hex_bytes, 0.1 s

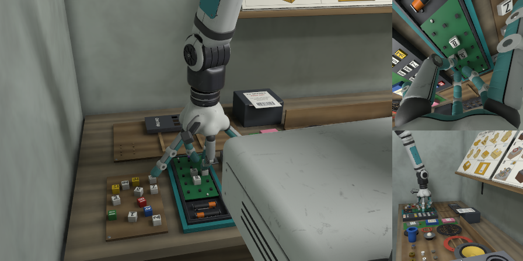R 15 425 679, -2 100 7, -27 -8 96, 19, tips 0 -16 145, 113 -37 129, 11 15 146, -11 15 147, -112 -36 129. Base. Camera 1289, 0 46 89, 100 0 0

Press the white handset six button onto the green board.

7FF8047DB800800800D898007ED80780080080080B80C800800800800800800800800800800
